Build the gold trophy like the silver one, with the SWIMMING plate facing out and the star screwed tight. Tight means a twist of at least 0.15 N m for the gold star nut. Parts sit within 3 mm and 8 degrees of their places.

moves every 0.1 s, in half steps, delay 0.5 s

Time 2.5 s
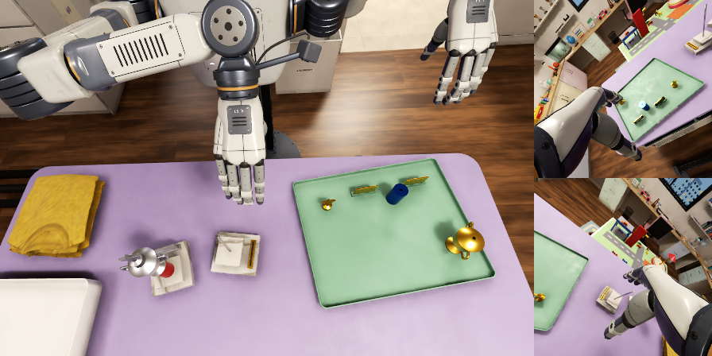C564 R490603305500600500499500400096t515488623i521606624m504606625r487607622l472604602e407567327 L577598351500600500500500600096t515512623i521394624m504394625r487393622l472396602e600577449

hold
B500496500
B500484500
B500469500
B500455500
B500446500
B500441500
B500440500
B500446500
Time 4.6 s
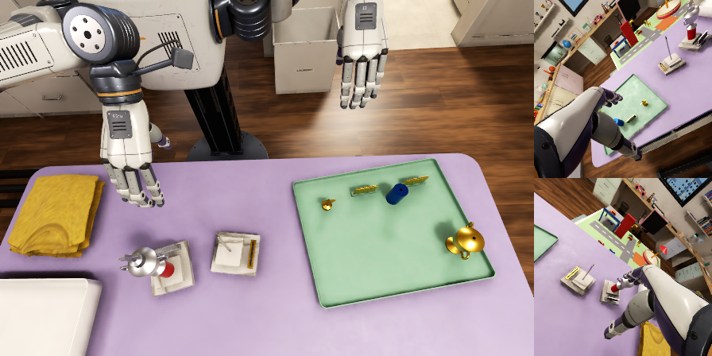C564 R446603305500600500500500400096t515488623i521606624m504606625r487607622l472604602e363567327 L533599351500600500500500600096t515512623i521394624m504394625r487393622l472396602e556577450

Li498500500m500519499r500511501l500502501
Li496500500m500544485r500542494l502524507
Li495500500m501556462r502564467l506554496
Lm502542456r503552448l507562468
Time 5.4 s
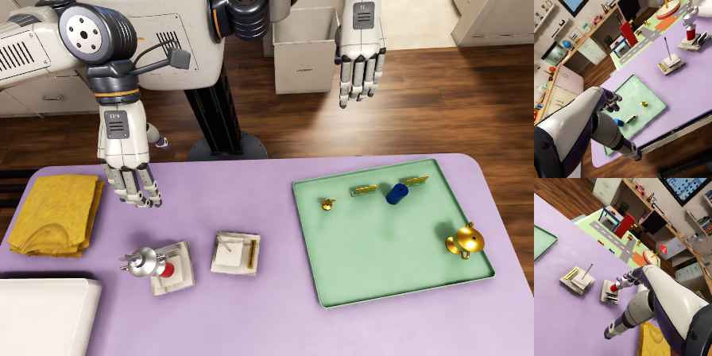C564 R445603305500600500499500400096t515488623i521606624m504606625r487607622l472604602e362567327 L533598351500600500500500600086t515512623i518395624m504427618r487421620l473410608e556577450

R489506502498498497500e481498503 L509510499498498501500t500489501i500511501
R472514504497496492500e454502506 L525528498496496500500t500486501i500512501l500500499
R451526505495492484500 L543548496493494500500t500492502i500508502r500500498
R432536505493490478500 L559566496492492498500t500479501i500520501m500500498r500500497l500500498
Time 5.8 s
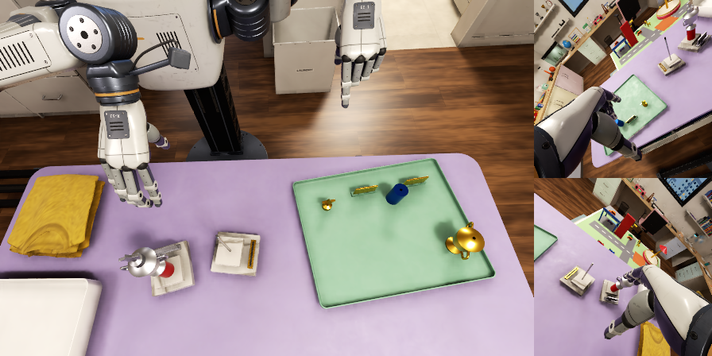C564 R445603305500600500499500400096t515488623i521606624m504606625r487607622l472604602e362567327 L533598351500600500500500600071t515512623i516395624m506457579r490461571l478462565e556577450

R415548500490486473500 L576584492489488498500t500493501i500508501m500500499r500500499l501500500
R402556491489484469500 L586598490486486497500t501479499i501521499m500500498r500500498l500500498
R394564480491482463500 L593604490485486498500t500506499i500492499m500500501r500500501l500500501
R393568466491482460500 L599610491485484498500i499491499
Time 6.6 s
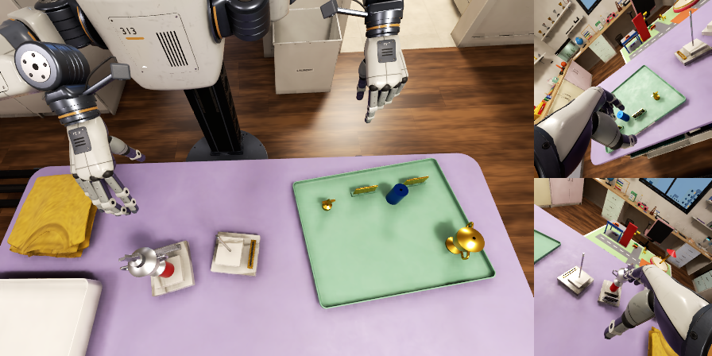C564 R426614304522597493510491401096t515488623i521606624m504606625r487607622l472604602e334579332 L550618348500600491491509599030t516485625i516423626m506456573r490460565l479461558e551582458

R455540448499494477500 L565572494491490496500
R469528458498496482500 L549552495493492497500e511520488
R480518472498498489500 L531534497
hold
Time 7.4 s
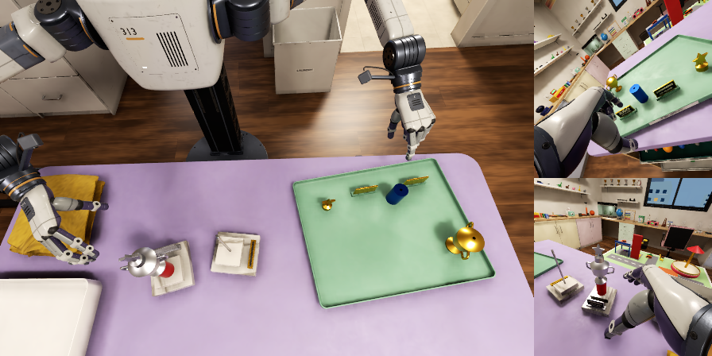C564 R401634286560580494519479404096t515488623i521606624m504606625r487607622l472604602e300604362 L581652345506597476476525594048t515496624i515410626m506457574r490460566l478461559e553591457

hold
hold
R501500502
R503500501502500499500
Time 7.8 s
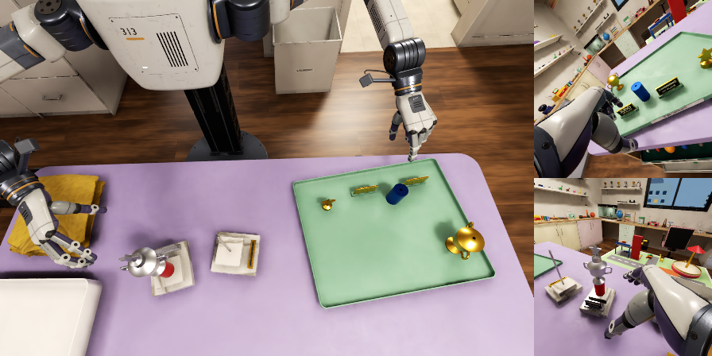C564 R400634286560579494519479404096t515488623i521606624m504606625r487607622l472604602e300604362 L582653345507597475475526593048t515496624i515410626m506457574r490460566l478461559e554592456

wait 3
L493502493503490501500
L486502485504478502500
L475502476507464503500
L472502471507454503500
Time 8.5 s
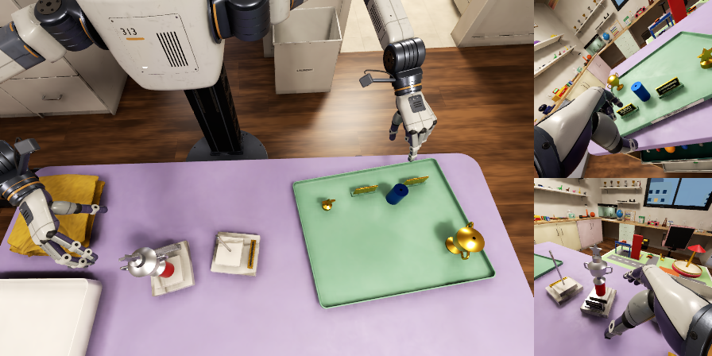C564 R400634286561579495519479404096t515488623i521606624m504606625r487607622l472604602e300604362 L582653345507597475475526593048t515496624i515410626m506457574r490460566l478461559e554592456

L466502462508442505500
L465502456509432506500e547540413
R500500500 L463502453510428508500e555520386
L461502454508426509500e555498363
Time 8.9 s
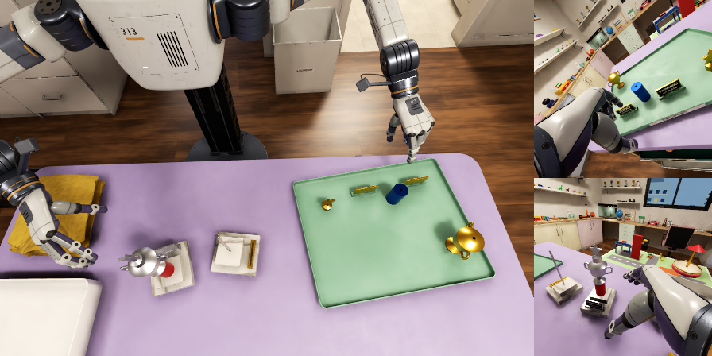C564 R400634286561579495519479404096t515488623i521606624m504606625r487607622l472604602e300604362 L580653343508597478467524591048t515496624i515410626m506457574r490460566l478461559e554592455

L460504457508426509500e548484353
L460504457506428510500
L460506457508428512500
L461506458506430513500
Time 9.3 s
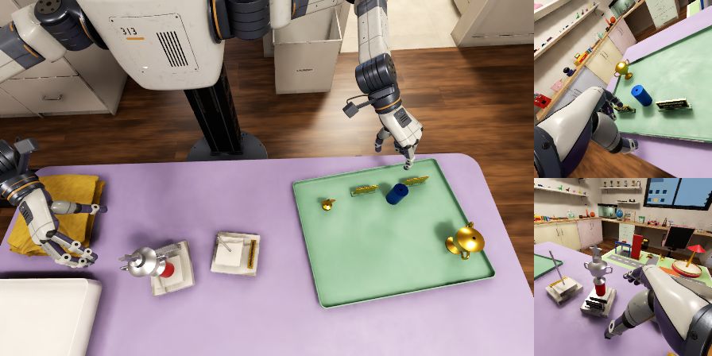C564 R400634286561579494519479404096t515488623i521606624m504606625r487607622l472604602e300604362 L574654337511599487433517572048t515496624i515410626m506457574r490460566l478461559e560602446

L465506463505438511500
L469506470502448511500
L476504477501460509500
L485502484502470506500
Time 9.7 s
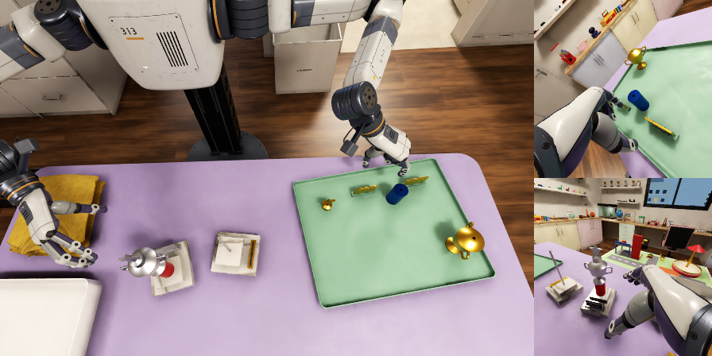C564 R400634286561579495519479404096t515488623i521606624m504606625r487607622l472604602e300604362 L566654328509600495406510533048t515496624i515410626m506457574r490460566l478461559e569601420

L492502491
L498502497501494502500
L500500500
hold
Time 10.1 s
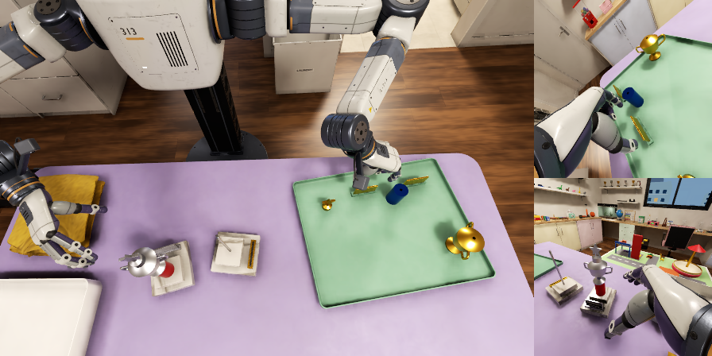C564 R400634286561579495519479404096t515488623i521606624m504606625r487607622l472604602e300604362 L560655322502600499400502494048t515496624i515410626m506457574r490460566l478461559e569595396

hold
hold
L498514501
L497526502
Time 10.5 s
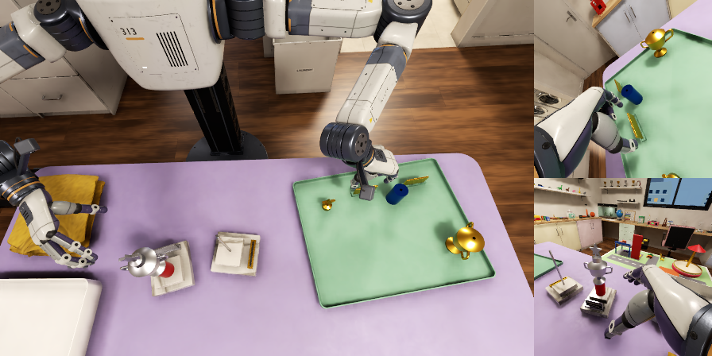C564 R400634286561579495519479404096t515488623i521606624m504606625r487607622l472604602e300604362 L558656320500600500401500484048t515496624i515410626m506457574r490460566l478461559e568594390

L497536502
L498534501t500494500i500504500
L498530501
L498524501i500504500
L500514500t500496500i500504500
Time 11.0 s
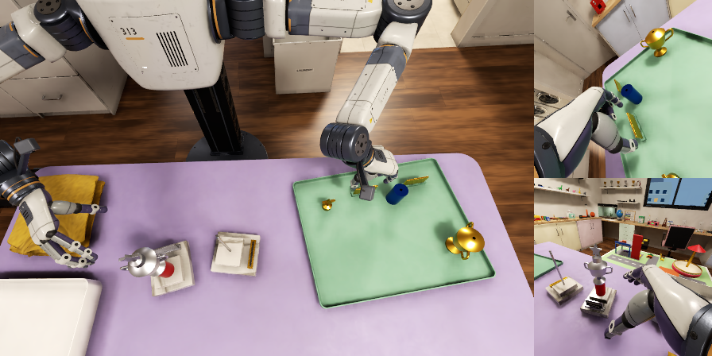C564 R400634286561579495519479404096t515488623i521606624m504606625r487607622l472604602e300604362 L558657320500600500401500485048t515496624i515410626m506457574r490460566l478461559e568594390

L500506500t500496500i500504500
Lt500496500i500504500
Lt500501500i501500500
L500500500t501493500i501508500m500500499r500500499
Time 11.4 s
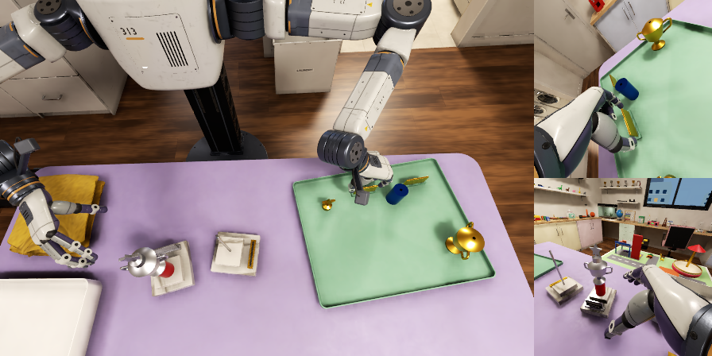C564 R400634286561579495519479404096t515488623i521606624m504606625r487607622l472604602e300604362 L557663321500600500401500484041t515492624i515413626m506457574r490460566l478461559e568595388

Lt501485499i501516499m500500497r500500497l501500497
Lt501478497i501522497
Lm500500497r500500497
Lt501478496i502523496m500500497r500500497l501500498
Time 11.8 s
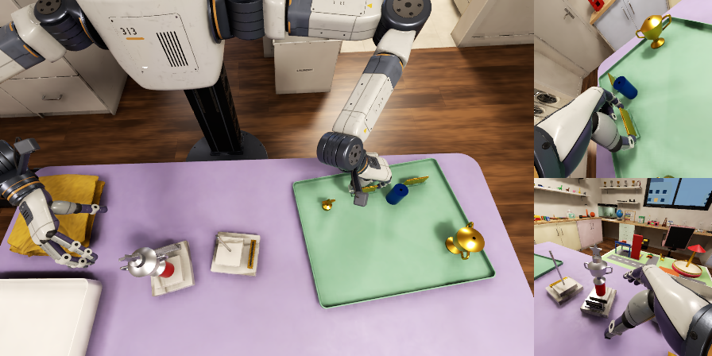C564 R400634286561579495519479404096t515488623i521606624m504606625r487607622l472604602e300604362 L557665321500600500401500485037t515489624i515416626m506457574r490460566l478461559e568595388

Lm500500497l501500498
Lm500500497r500500497l500500498
Lm500500497r500500497l500500498
hold
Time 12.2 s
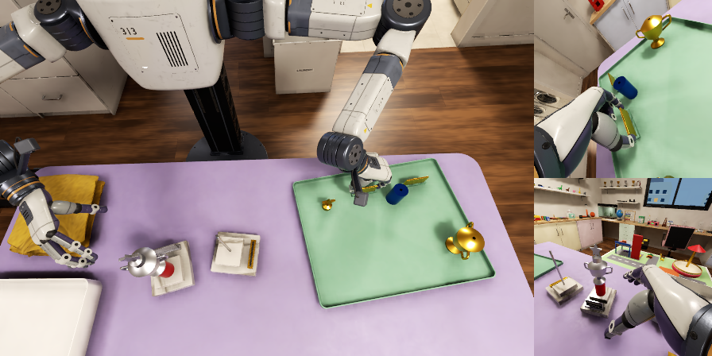C564 R400634286561579495519479404096t515488623i521606624m504606625r487607622l472604602e300604362 L557665321500600500401500485035t515487624i515418626m506456572r490460563l479461557e568595388

L500488500m500500497r500499498l500499498
L500466500
L488442493498506501500m500500497r500499498
L471428485500520500500
L443430470500538500500m500499498r500499499l500499499
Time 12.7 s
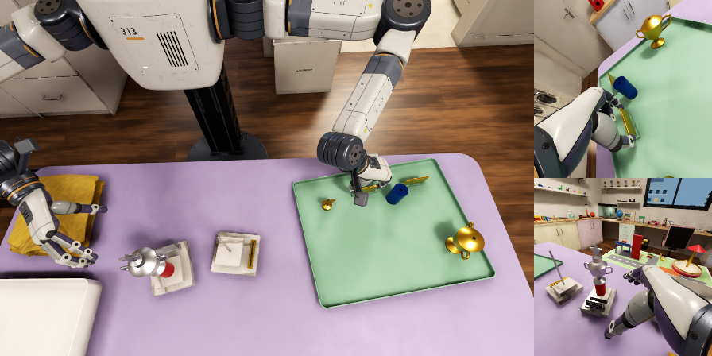C564 R400634286561579495519479404096t515488623i521606624m504606625r487607622l472604602e300604362 L557665321500600500401500485035t515487624i514418625m506456568r490460560l479461554e568595388

L416448454500558500500e491480468
L398466444500570500500e489478457
L390474440500578500500r499499499e487478454
L390478440501578502500e483480451
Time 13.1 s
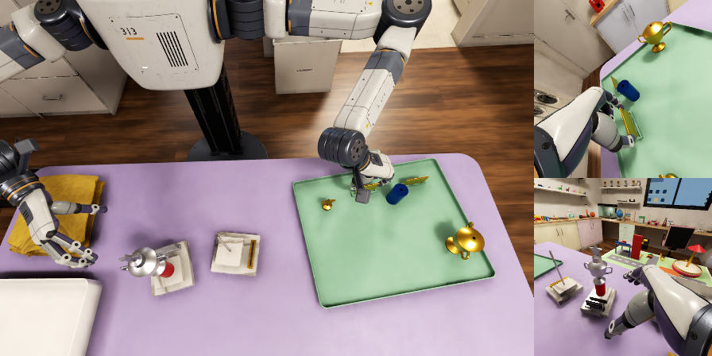C564 R400634286561579495519479404096t515488623i521606624m504606625r487607622l472604602e300604362 L557661320500600500401500485035t515487624i514418625m506456565r490459558l479460552e568594389

L389480438501578502500
L390486440500576500500
L387492439498578501500
L387500439498578501500e473484446
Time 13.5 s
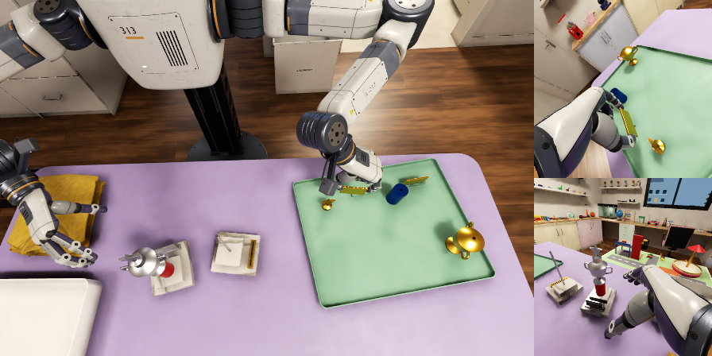C564 R400634286561579495519479404096t515488623i521606624m504606625r487607622l472604602e300604362 L545649314500600500401500513035t515487624i514418625m506455563r490459557l478459551e567591384

L387506439499578503500
L389510438501578502500
L390514440501576502500
L398520441498570501500
